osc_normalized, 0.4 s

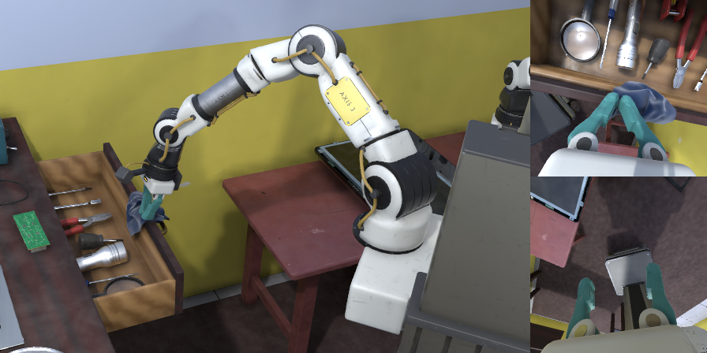R 445 8 391, 0 0 -100, 0 -100 0, 72. L 61 656 293, -19 18 -97, 71 71 0, 1. Camera -1049 112 1226, 80 22 -56, 32 -94 9

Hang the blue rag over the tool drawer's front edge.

[0.000, 0.000, 0.000, 0.000, 0.000, 0.000, -1.00, -0.025, 0.031, -0.010, 0.000, 0.000, 0.000, 0.95]
